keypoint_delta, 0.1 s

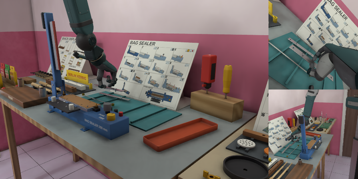R -117 261 969, -5 100 1, 71 3 71, 4, tips 18 32 107, 18 59 108, 6 45 64. Base. Camera 1138, 0 26 96, 100 1 0

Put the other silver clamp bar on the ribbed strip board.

R496514535507501506500500500t500503498i501495498m500500500 B500500500
